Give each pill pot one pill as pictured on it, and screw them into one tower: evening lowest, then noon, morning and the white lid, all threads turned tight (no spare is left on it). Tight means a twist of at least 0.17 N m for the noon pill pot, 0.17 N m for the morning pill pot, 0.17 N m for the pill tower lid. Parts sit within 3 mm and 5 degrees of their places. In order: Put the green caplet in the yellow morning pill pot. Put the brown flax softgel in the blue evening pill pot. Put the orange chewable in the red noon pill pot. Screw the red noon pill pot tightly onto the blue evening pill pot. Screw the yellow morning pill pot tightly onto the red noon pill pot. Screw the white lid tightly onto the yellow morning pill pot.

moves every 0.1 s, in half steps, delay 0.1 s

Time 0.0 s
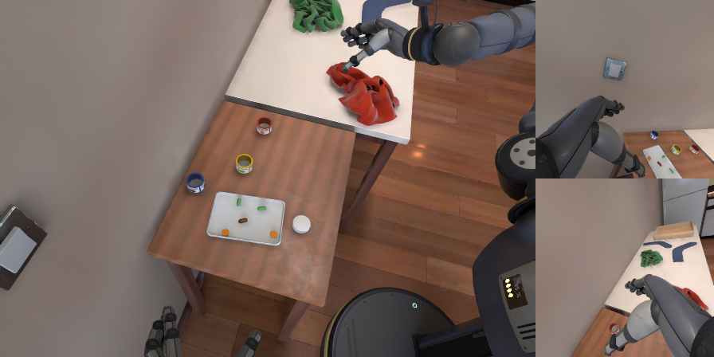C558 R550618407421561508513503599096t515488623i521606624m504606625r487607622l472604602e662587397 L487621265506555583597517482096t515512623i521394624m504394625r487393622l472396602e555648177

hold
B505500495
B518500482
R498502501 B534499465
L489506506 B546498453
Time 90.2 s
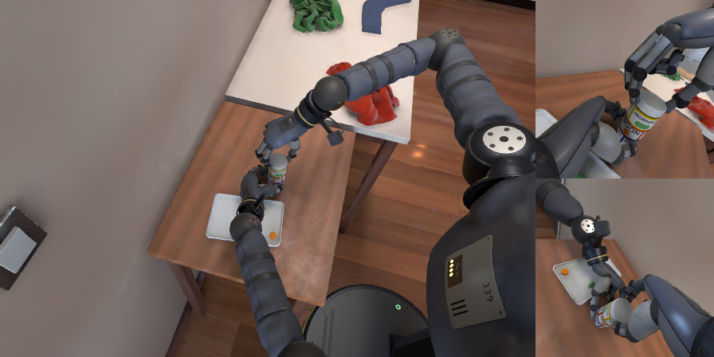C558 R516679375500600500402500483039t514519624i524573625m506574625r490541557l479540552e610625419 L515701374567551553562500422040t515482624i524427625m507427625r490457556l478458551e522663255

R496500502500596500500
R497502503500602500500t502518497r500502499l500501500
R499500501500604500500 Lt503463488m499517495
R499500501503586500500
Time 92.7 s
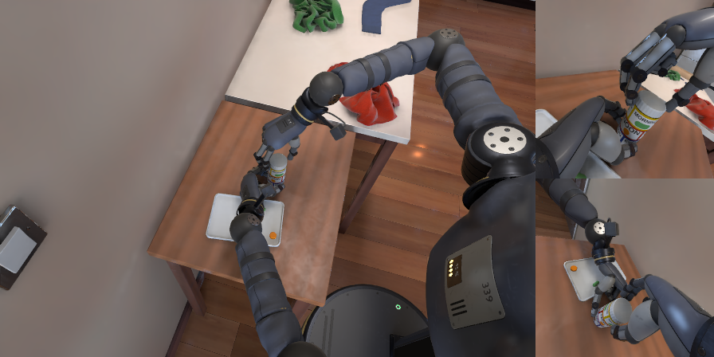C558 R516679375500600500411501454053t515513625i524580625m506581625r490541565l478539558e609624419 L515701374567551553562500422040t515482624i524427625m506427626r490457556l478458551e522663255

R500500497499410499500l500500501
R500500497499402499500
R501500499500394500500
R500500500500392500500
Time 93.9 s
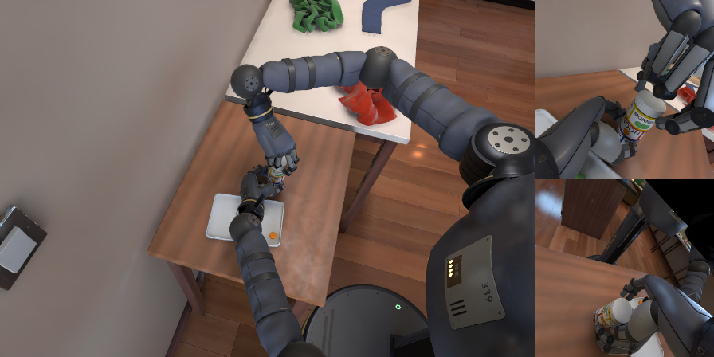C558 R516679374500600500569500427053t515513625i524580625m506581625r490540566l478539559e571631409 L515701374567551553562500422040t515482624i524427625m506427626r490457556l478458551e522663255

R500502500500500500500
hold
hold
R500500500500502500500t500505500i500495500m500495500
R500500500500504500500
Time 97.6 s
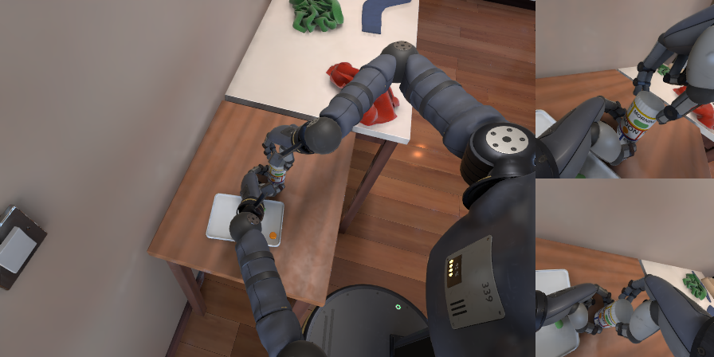C558 R516679375500600500443500582038t509520624i525571625m506573625r490543556l478542551e584631414 L515700374568551552561499421040t514480624i525426626m507426626r490457556l478458551e522662255

hold
Rt516533490m500484495
Rt513526493i497489497m500488496 Lt505473493i498516496m499516495
R500500503500500500500t504509499i499496499m500496499 L497502500t502491499i499505499m500505499
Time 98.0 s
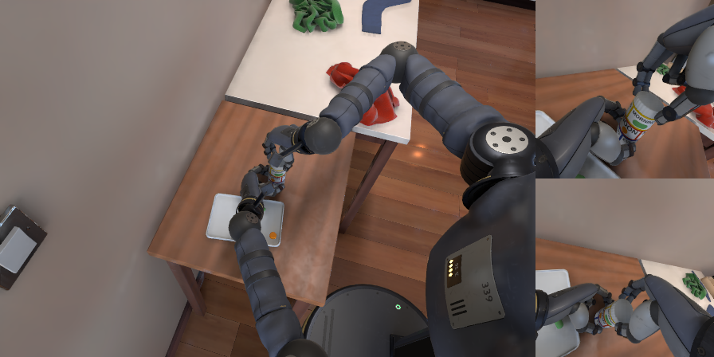C558 R516679375500600500443500582038t510519624i525571625m506573625r490543556l478542551e584631414 L515700374569552551560499420040t513480624i524426626m507426627r490457556l478458551e522662256

Rt499499500i500501500m499501500 L496504499t500501500i500499500m500499500
R500498500t499498500i500502500m499502500 L499502499501498501500t500502500i500498500m500498500
Rt500498500i500503500m500503500 L499502499t499503500i500497500m500497500
R499492499t500497500i500504500m500504500 L497500497t499504500i500497500m500496500
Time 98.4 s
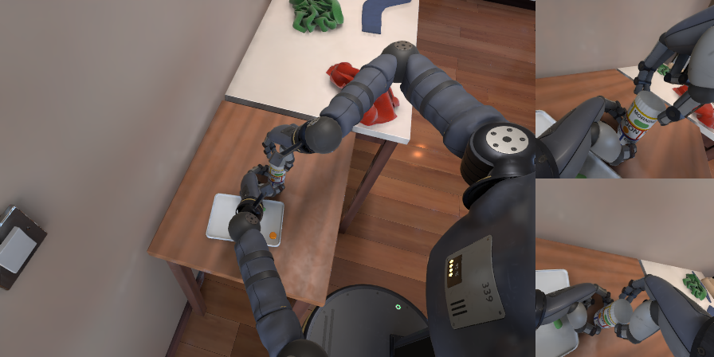C558 R516679375500600500443500582043t509516624i525573625m506575625r490543556l478542551e585631414 L515701374568552552561500420045t513483624i525423626m507423627r490457556l478458551e522663255

R501482501497502500500t503490500i500511500m500511500r500499502l500498503 L496498496500496500500t501510500i499490500m500490499r500502504l501502503
R513464507493496505500t504485500i499517500m500517500r500498506l501497505 L493494493t501515500i499485499m500485498r500501503l500501503
R526452516485486511500t504488500m500512500r500499504l500499503 L487492491t502511500i499489499m500489498r500502506l501502506
R545456528471476517500t503494500l501499505 L478484482r500501504l500501504
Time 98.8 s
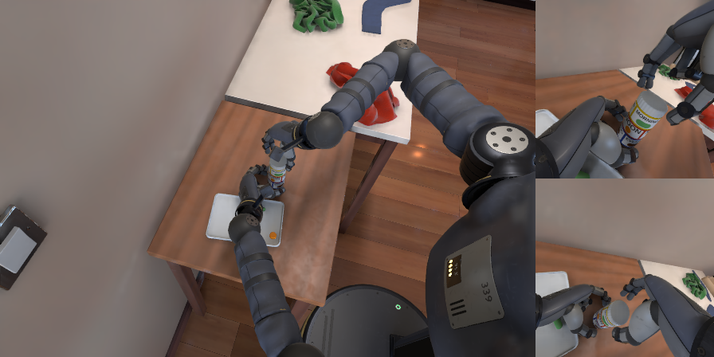C558 R517674376498600497441501581070t512504624i524588625m506590625r490541560l478540554e592628417 L513700373567552553562500422070t514495624i524410625m507410626r490458559l478459553e521662254

R562466539460472523500t502499500r500500502 L469476474i500499500r500500504e478478477
R565474539456478533500l501499504 L466468472r500500502l500500502e472470474
R558478532455490543500r500500502 L466462472r500500502
R548486525460502550500r500500502 L471462476m500501500r500500502l501500502
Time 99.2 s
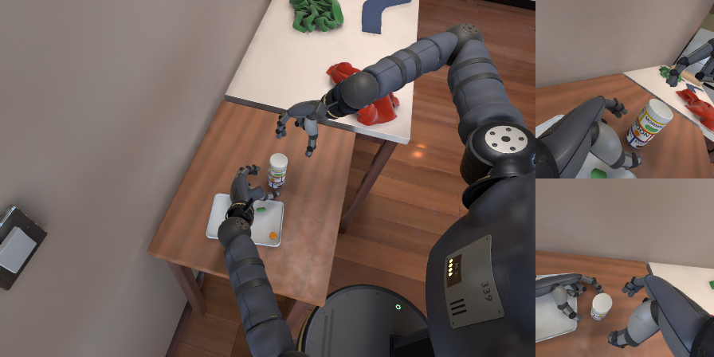C558 R528667382481593468428509568076t515502624i524592625m506592625r490541563l479539559e633616415 L507695368567552553562500422076t515499624i524408625m507408625r490459564l478460558e517658249

R539492520467510551500r500500502e627466443 L474464478r500500502
R532498513475510542500e587492453 L481474485r500501501
R523500508483508528500r500499501 L485486489r500501501
R513500504491504513500r500499501 L493494496
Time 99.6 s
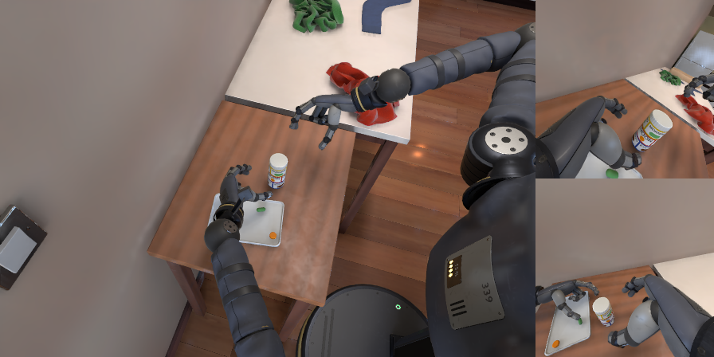C558 R535665385452573451430501571075t515502624i524592625m506592625r490541565l479539560e654612405 L502688364567552553562500422075t515499624i524408625m507408625r490459566l479460559e514655245

hold
Rr500500501
hold
hold
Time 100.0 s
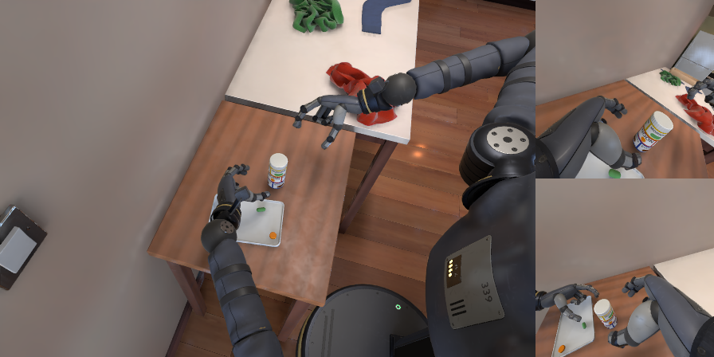C558 R536664385449570450430500572075t515502624i524592625m506592625r490540566l479539560e655612404 L501688363567552553562500422075t515499624i524408625m507408625r490460566l479460559e514654245

hold
hold
hold
hold
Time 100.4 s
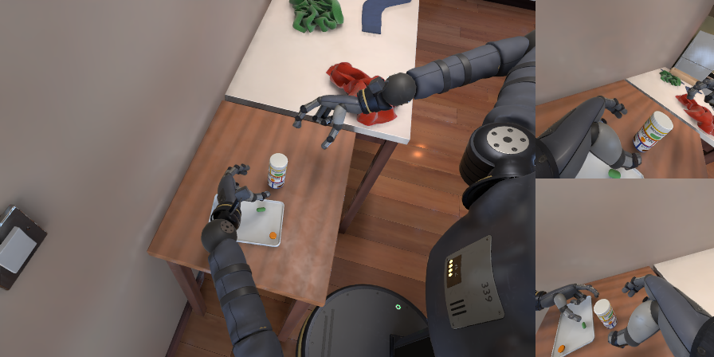C558 R536664386449570450430500572075t515502624i524592625m506592625r490540566l479539560e655612404 L501688363567552553562500422075t515499624i524408625m507408625r490460566l479460559e514654245

hold
hold
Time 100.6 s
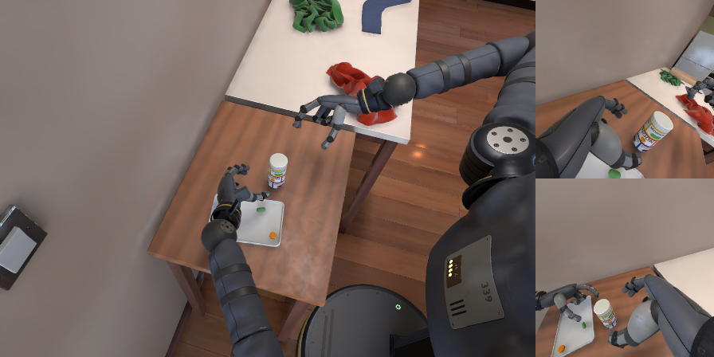C558 R536664386449570450430500572075t515502624i524592625m506592625r490540566l479539560e655612405 L501688363567552553562500422075t515499624i524408625m507408625r490460566l479460559e514654245

R500500500
done
